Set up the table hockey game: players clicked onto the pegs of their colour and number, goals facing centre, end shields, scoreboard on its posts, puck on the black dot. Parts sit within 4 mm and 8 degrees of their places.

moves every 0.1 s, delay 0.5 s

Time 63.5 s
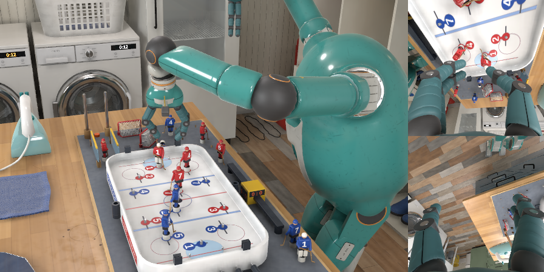C525 R523603683500600500503500400126t500425646i512574647m488574647e573571732 L476640552502597523400503494036t500527645i512474647m488474646e535594494

L491520550507492498500e486511526
L494532534505494499500
L497539519503497500500
L499534507502499500500
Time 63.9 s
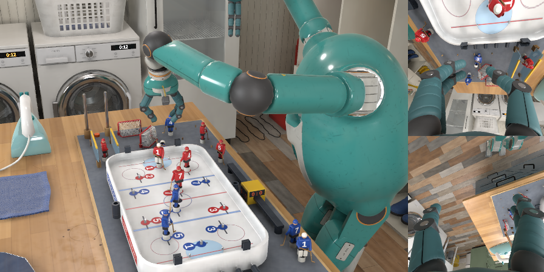C525 R523603683500600500503500400126t500425646i512574647m488574647e573571732 L471639579500594535402508480036t500527645i512474647m488474646e525596506

L500524502
L500515500
L501509500
L500503499
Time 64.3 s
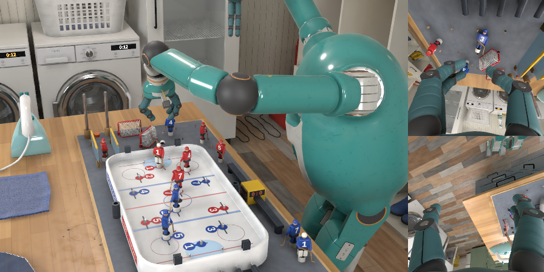C525 R523603683500600500503500400126t500425646i512574647m488574647e573571732 L468650598499590543405512471036t500527645i512474647m488474646e519601518

hold
hold
L500500500
hold
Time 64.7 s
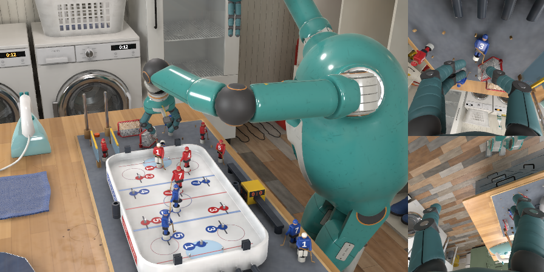C525 R523603683500600500503500400126t500425646i512574647m488574647e573571732 L467659599499590544405513471036t500527645i512474647m488474646e518608518

hold
L500507500
L500515499
L500520499
L499519499
L500517499
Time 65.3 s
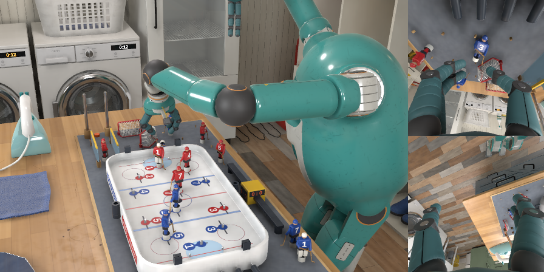C525 R523603683500600500503500400126t500425646i512574647m488574647e573571732 L467660599498590544405513471036t500527645i512474647m488474646e518608518

L500515500
L500510501
L500506500
L500503500
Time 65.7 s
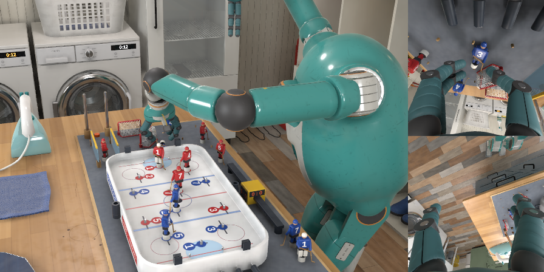C525 R523603683500600500503500400126t500425646i512574647m488574647e573571732 L467666599499590544405513471036t500527645i512474647m488474646e518611518

hold
hold
hold
L500501499
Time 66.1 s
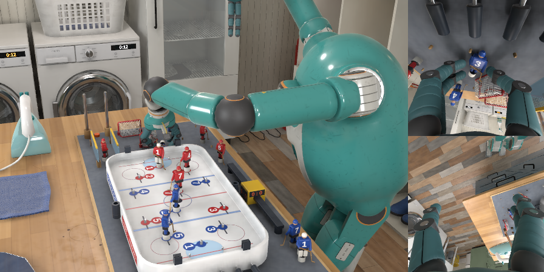C525 R523603683500600500503500400126t500425646i512574647m488574647e573571732 L467672599499590544405513471036t500527645i512474647m488474646e518614518

hold
L500501500
L500502500
hold
Lt500497500i500504500m500504500
Lt500489500i500512500m500512500
Li500512500
Lt500489500i500507500m500510500
Lt500498499i500503499m500502499
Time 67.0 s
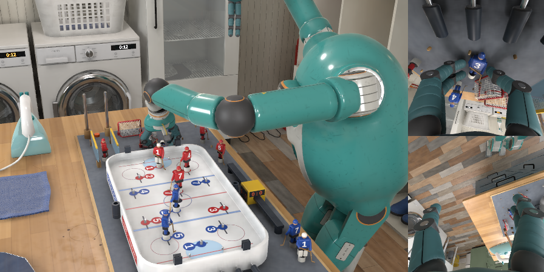C525 R523603683500600500503500400126t500425646i512574647m488574647e573571732 L467673599498590544405512471036t500527645i512474647m488474646e518615518

Lt500496498i500505498m500502499
Lt500494497i500507497m500503498
Lt500493497
Lt500492498i500508498m500504499
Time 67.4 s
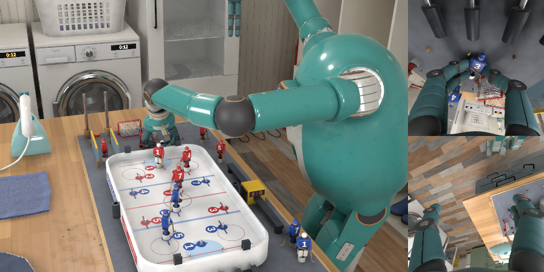C525 R523603683500600500503500400126t500425646i512574647m488574647e573571732 L467673599498590544405512471019t500519646i512482647m488483647e518615518

L500500500t500494498i500507498m500502500
Lt500493498i500508498
L500499500m500503499
L500490500t500496499i500506499m500501500
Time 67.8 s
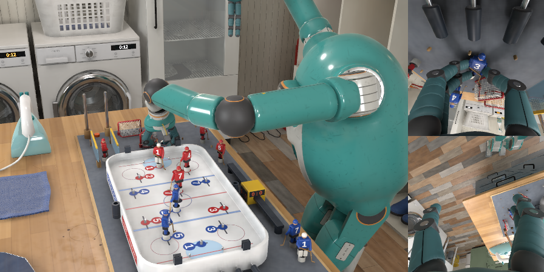C525 R523603683500600500503500400126t500425646i512574647m488574647e573571732 L467673599498590544405513471016t500518645i512483646m488486645e518615518

L500479500i500507498
L500463499m500499500
L503453497498500499500t500498499i500505498m500498500
L511453488494500499500
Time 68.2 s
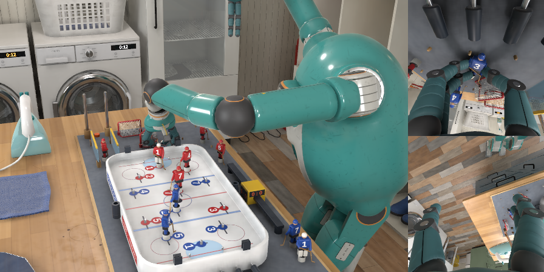C525 R523603683500600500503500400126t500425646i512574647m488574647e573571732 L467673599499590544405513471015t500518645i512483647m488487645e518615518

L519463480490499498500
L523477475487499497500
L523489474487499497500t500496499i500506498
L521497476488500498500t500495499m500501500
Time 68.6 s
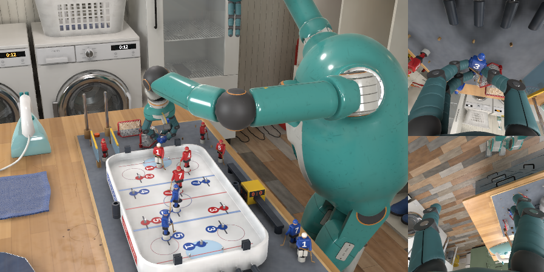C525 R523603683500600500503500400126t500425646i512574647m488574647e573571732 L467661598499590544405513471015t500518645i512482647m488488645e518610517

L520499478489500498500t500494498i500507498m500502500
L524499473486499497500t500495498i500506498m500501500
L529500465482498497500t500497499
L531500458480498497500t500498499i500505498m500499500
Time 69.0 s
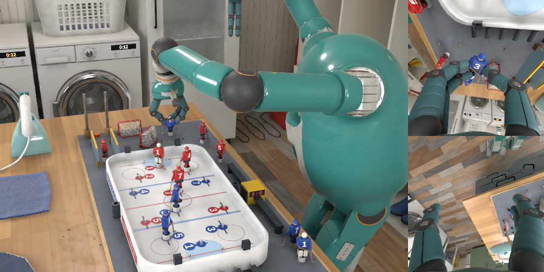C525 R523603683500600500503500400126t500425646i512574647m488574647e573571732 L476647589501596529406511468017t500518645i512483647m488487645e521598514

L531500455479499497500t500497499i500506498
L530501452478499497500t500495499i500507498m500501500
L527501452477498496500t500494498e510489491
L523500451477498497500t500493498i500508498e511484493
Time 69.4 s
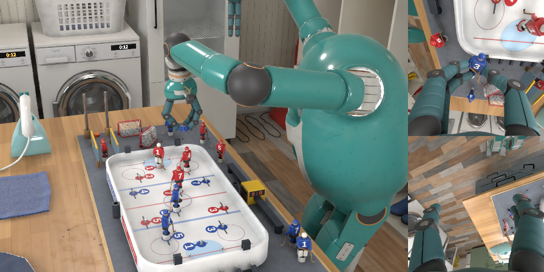C525 R523603683500600500503500400126t500425646i512574647m488574647e573571732 L486647577504599510407507465016t500518645i512482647m488487645e524593510

L520501450477499497500i500509497m500502499e512479496
L516501447477499497500e514472499
L512501447478499498500t500493498i500510497m500503499e513471503
L507502444478498498500e510478504
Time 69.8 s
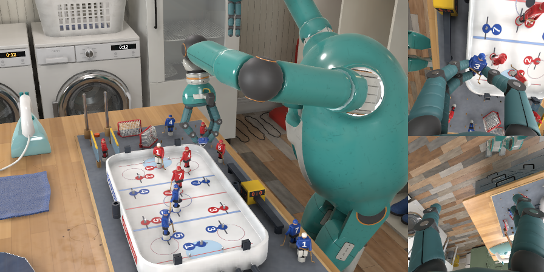C525 R523603683500600500503500400126t500425646i512574647m488574647e573571732 L500647556508597479408499461016t500518645i512483647m488487645e529587504

L503501443478498498500e506491500
L501501442478499498500e504502494
L500504442478500498500e501508493
L499506448480500499500
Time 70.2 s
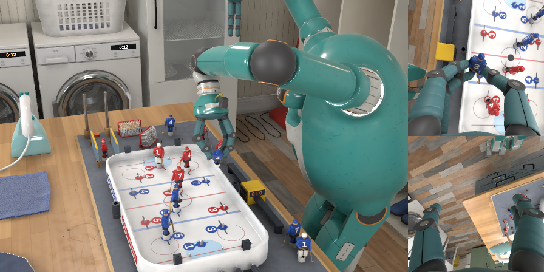C525 R523603683500600500503500400126t500425646i512574647m488574647e573571732 L509647533513584447408490461015t500517645i512482647m488489645e535578502

L500510456483500499500
L500513470488500500500
L499514483493500500500
L499511493t500495498i500510497m500499500
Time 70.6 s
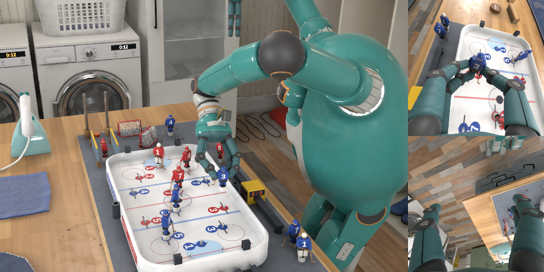C525 R523603683500600500503500400126t500425646i512574647m488574647e573571732 L511647507517562423409480464013t500517645i512482647m488490644e539573501

L500508499t500498499i500508498m500497501
Li500507498
Lm500497501
L500500500i500506498
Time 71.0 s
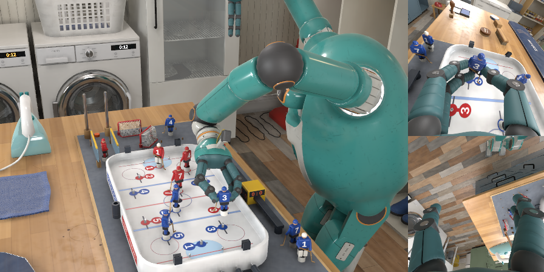C525 R523603683500600500503500400126t500425646i512574647m488574647e573571732 L511652490518544412409474468013t500517645i512482647m488491644e538578498

hold
hold
L500501501t500496499
L500503502501500501500
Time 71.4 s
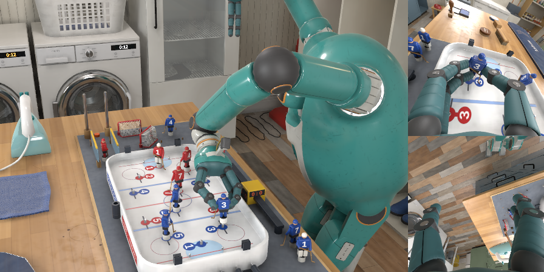C525 R523603683500600500503500400126t500425646i512574647m488574647e573571732 L511654489518542411409474469015t500518645i512483647m488488645e536581499

L500505502i500507498
L500505501501500500500
L500506501
L500506500
L500506500
L500505500
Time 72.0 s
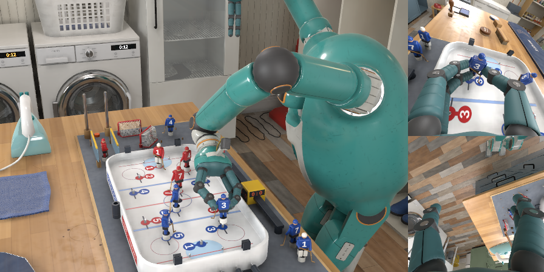C525 R523603683500600500503500400126t500425646i512574647m488574647e573571732 L511655489518543411409473469016t500518645i512483647m488487645e536581499

L500505500
L500506500t500495499m500501500
L499508500t500494498i500507497
L499507499t500493497i500508497m500502499
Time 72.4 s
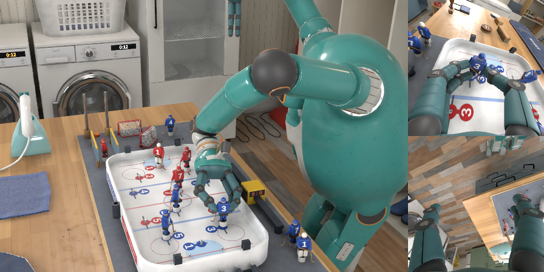C525 R523603683500600500503500400126t500425646i512574647m488574647e573571732 L511657490518544412409474468016t500518645i512483647m488487645e535582499

L500505499t500492497i500509497m500504499
L500502499t500491497m500504499
L499501499t500489496i500509497m500504499
hold
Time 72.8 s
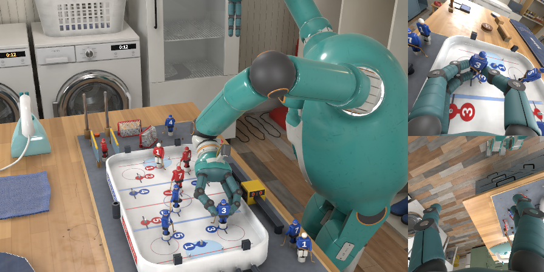C525 R523603683500600500503500400126t500425646i512574647m488574647e573571732 L511659490518544412409473468016t500518646i512483647m488487645e534583499

Lm500505499
hold
hold
Lt500495498i500505498m500502499
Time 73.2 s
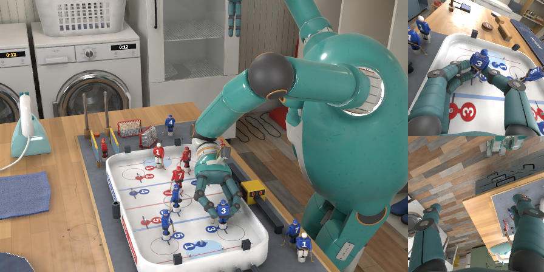C525 R523603683500600500503500400126t500425646i512574647m488574647e573571732 L511661490518543412409473468016t500518645i512484647m488488645e534584499

L500500499t500499500i500501500m500500499
Lt500502500i500499500m500498500
Lt500503500i500497500m500497500
Lt500504500i500496500m500495501
Lt500508500i500492500m500490501
Lt500509500i500490500m500488501
L500499500i500492500m500490501
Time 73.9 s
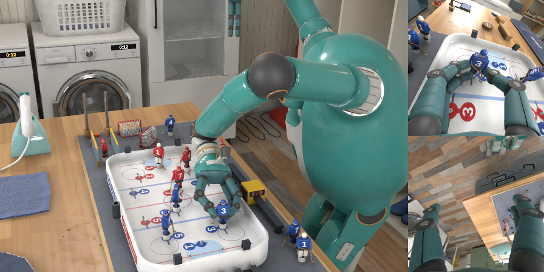C525 R523603683500600500503500400126t500425646i512574647m488574647e573571732 L511660490518544412409473468017t500519646i512483647m488487645e534584499

L500491500i500496500m500493501
L500481500t500496500i500504500m500502501
L500472500t500496499i500504499m500503499
L501467500501500502500t500497500i500504500m500503500e515480496
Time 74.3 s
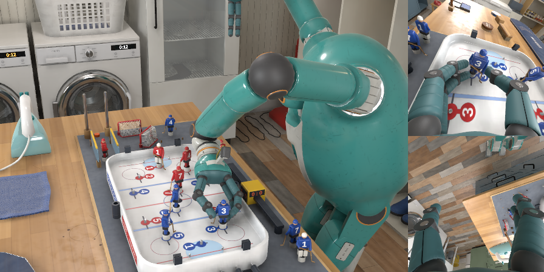C525 R523603683500600500503500400126t500425646i512574647m488574647e573571732 L511660490518544412409473468029t500525646i512477647m488481646e534584499

L506474499503497507500t500498499i500502499m500502499e520484489
L511485497507493513500t500495499i500505499m500505499e526489482
L515493496510490518500t500493499i500505499m500506499e532494476
L518496496511488520500t500500501i500501500m500501500
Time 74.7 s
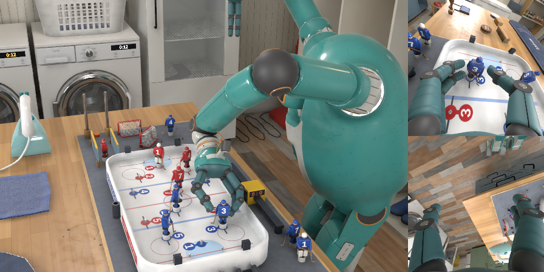C525 R523603683500600500503500400126t500425646i512574647m488574647e573571732 L511655489518544412409473468037t500528646i512473647m488474647e536582498

L520498495511487520500t500502501i500498501m500498501
L519499495512486519500
L519499496512484518500
L519499496512483518500
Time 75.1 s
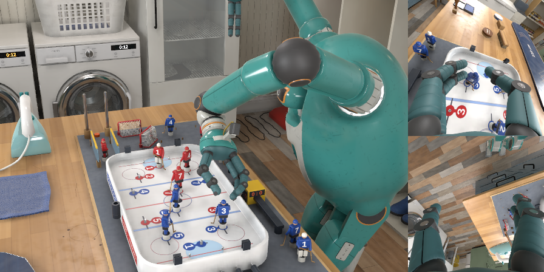C525 R523603683500600500503500400126t500425646i512574647m488574647e573571732 L514645489516553417416464460029t500524645i512478646m488478646e545575493

L519499495512483517500
L519499495513482516500
L519499495513482515500
L519499495513481513500
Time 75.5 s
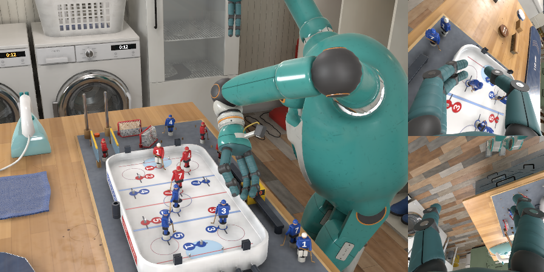C525 R523603683500600500503500400126t500425646i512574647m488574647e573571732 L522645488514571431440451437029t500524645i512477647m488478646e562576482

L520499495514480512500
L519499495514480511500
L519500495513480510500
L519501496514479509500e537515504
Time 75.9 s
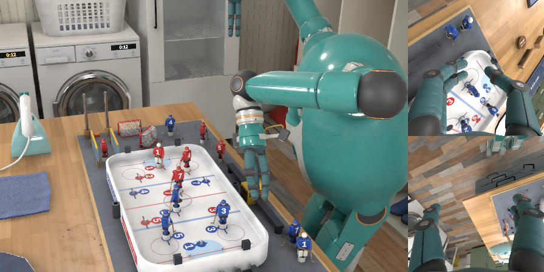C525 R523603683500600500503500400126t500425646i512574647m488574647e573571732 L531645486509586449472453416030t500524645i512477647m488477647e582583473

L519501496515478507500e537509506
L519503495514478505500e535505508
L518508495514479505500e534502510
L516515496513482504500e530504510
